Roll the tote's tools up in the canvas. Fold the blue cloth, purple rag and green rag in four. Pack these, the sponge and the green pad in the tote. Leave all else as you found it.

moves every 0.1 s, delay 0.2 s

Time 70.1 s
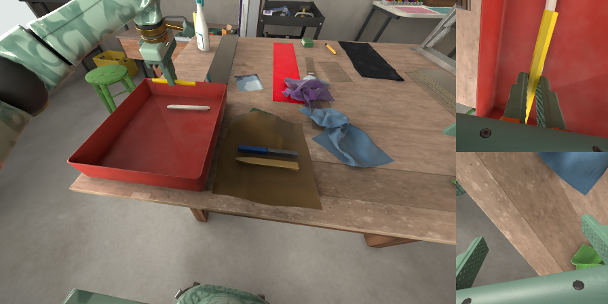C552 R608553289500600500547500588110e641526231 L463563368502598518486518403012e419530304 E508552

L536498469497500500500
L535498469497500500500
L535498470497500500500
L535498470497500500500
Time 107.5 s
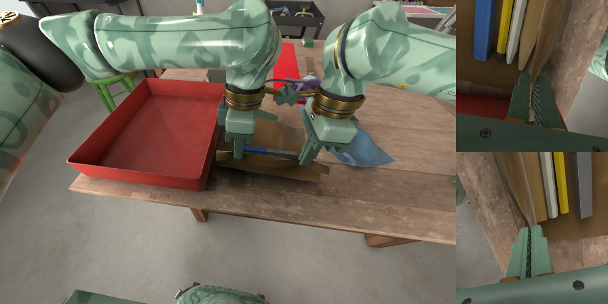C552 R549571300498599485514515598002e614526274 L512572305499599486486486402007e441520307 E508552

R501494508 L501494508499500500500
R501495506499500500500 L501495506499500500500
R501497505 L501496505
hold
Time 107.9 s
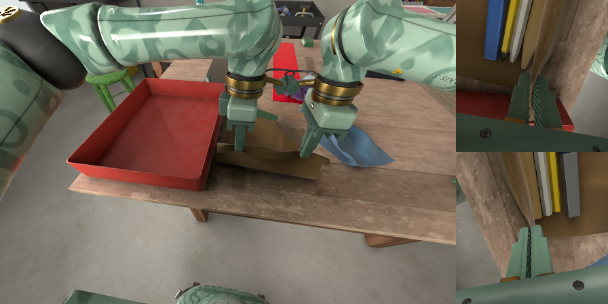C552 R550569303498599483514517598002e612525275 L512570308498599484486484402007e442520307 E508552

R500499500 L500499500500500500500
hold
hold
hold
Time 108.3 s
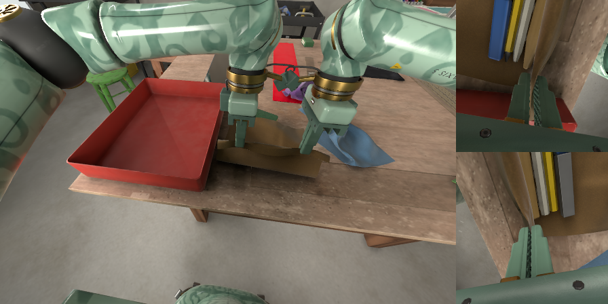C552 R550568304498599483514517598002e612525275 L513569310498599483486483402007e443519307 E508552

R500500502499500501500 L500500502499500500500
R500501504498500501500 L500501504498500500500
R501502506497500500500 L501502506497500501500
R501503507497500500500 L501503507497500501500
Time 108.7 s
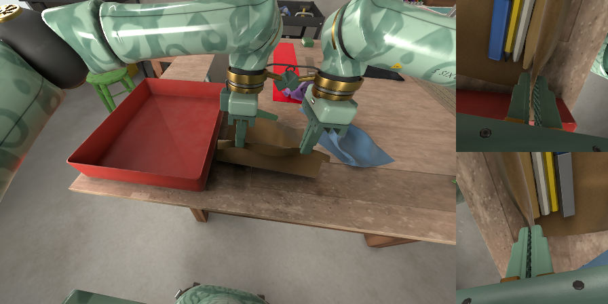C552 R550568305497598482514518597002e611525276 L513569310498598482486482403007e443520307 E508552

R501503508497500501500 L501503508497500501500
R501503508496500501500 L501504509497500500500
R501504508496500500500 L501504509497500500500
R500505508497500500500 L501505508497500501500
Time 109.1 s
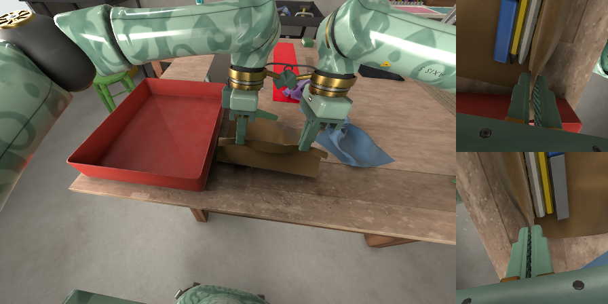C552 R550569308496598478514522597002e610526277 L513570313497598478486478403007e445521307 E508552

R501506507497500500500 L501505507497500501500
R501506507497500501500 L501506506497500500500
R500506506497500501500 L501507506497500500500
R500507506497500500500 L501507506497500501500
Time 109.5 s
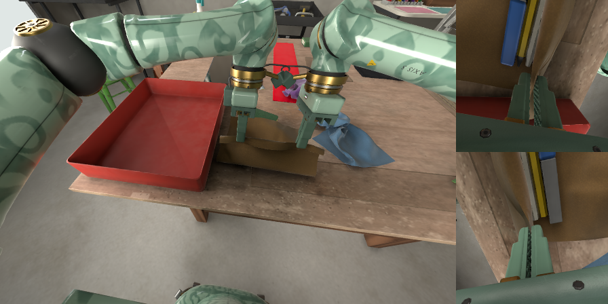C552 R551572311496596473514528595002e607527279 L514572317496596473486473405007e448523308 E508552

R501508505497500500500 L501507505497500501500
R501508505497500500500 L501508505497500500500
R501508505497500500500 L501508505497500500500
R500508504497500501500e495510504 L500508505497500500500
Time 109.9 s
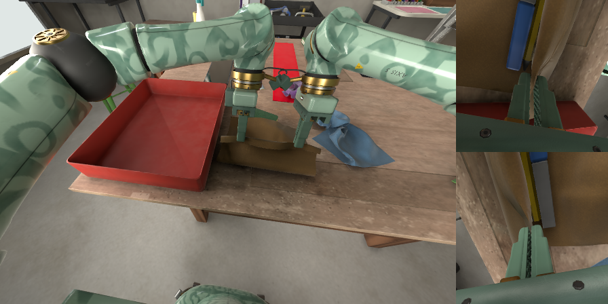C552 R551575314495595468513532594002e605529281 L514575319495595469487468406007e450525308 E508552

R500509503498500501500 L500509504498500501500
R500509503498500500500 L500509503498500501500
R500507503 L501507502
R500505502499500500500 L500505501499500500500
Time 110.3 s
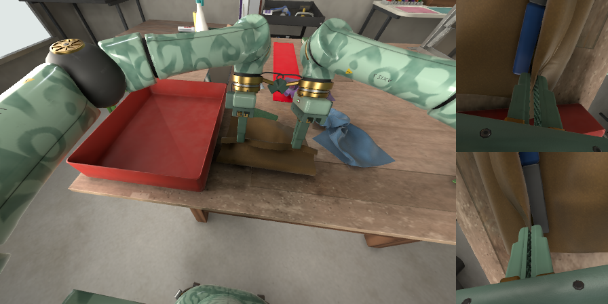C552 R551578316494593464513536592002e603532282 L514579321495593464487464408007e453528308 E508552

L500502501
L500500500
R500499499
hold
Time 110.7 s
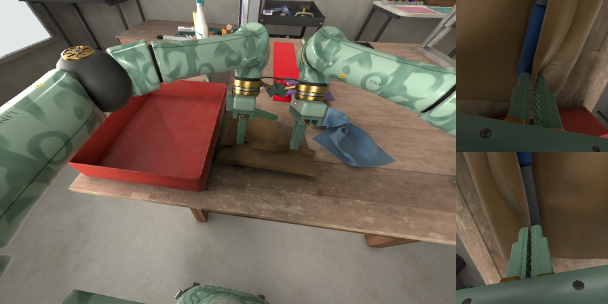C552 R552581317495593463513538592002e602534283 L514582322494593463487462408007e454530308 E508552

hold
R500499500502500500510 L500499500502500499500
R500499500504500500508 L500499501504500499503
R500499501506500499500 L500499502506500499500
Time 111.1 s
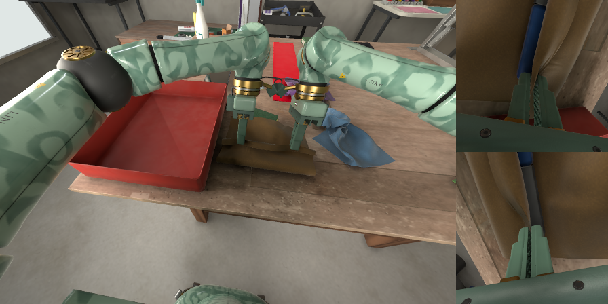C552 R552581317495593463513538592002e602534283 L514582322494593463487462408007e454530308 E508552

R500499502507500499506 L501499502508500499509
R500499502508500499500 L500499502509500499500
R501499503509500499510 L500498503509499498509
R501499503509501498500 L501498504509499498500
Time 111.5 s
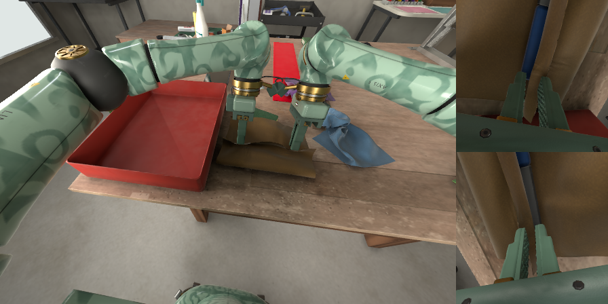C552 R552581318495595470513531594014e603534282 L515582323496595470486470406016e452530308 E508552

R501499504509501498510 L501499504509500499509
R500498504509500499500 L500499503509500499500
R500499504509499499509 L500498504509500498509
R500499504509500499500 L501498504508500498500
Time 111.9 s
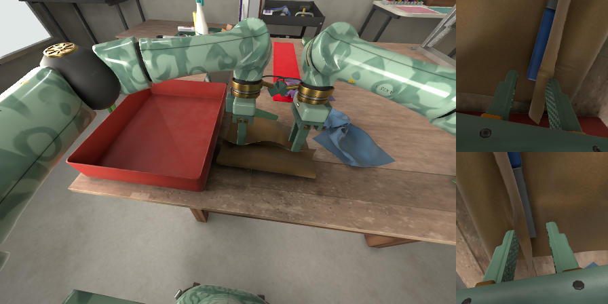C552 R552580320498599484515516598034e607535280 L515581325498599484486484402034e448529308 E508552

R501498504509500499504 L501498504508500499505
R501498503507500499500 L501499504507500499500
R500499502505500499500 L500499502506500499500
L500499501
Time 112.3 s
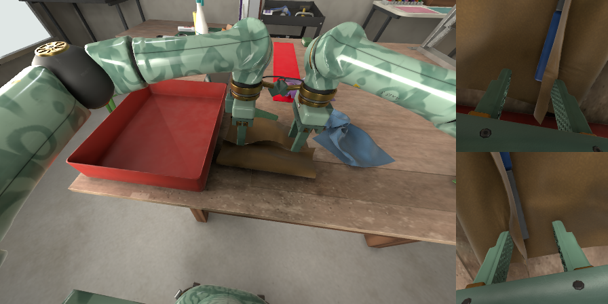C552 R552580321499600496514504599047e609536278 L515581327499600496486496401048e446529308 E508552

R500499500501500500500
hold
hold
hold
